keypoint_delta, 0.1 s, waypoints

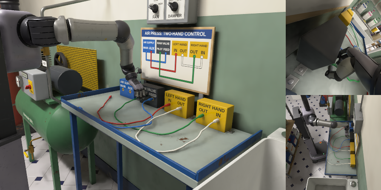R -15 353 1151, 3 99 13, 57 9 -82, 11, tips 14 23 90, 15 56 91, 5 36 62, -8 34 55. Base. Camera 386, 0 27 96, 100 -1 0

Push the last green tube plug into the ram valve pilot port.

R494483494503500496498499504t500500500i499501500m500500500r500500499 B500500500
